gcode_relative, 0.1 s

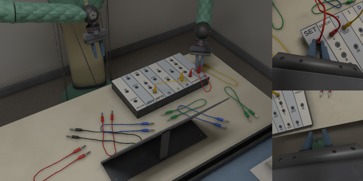R 565 74 1033, 30 10 -95, 33 -94 0, 29. L 608 616 882, 61 -22 -76, -35 -94 -1, 13. Camera 1775 8 1938, -70 15 -70, 21 98 0

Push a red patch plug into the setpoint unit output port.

T1 G91 G1 X0.4 Y0.2 Z-0.3
T2 G91 G1 X0.3 Y-0.2 Z3.4 A0.0 B0.0 C0.0 S0.0
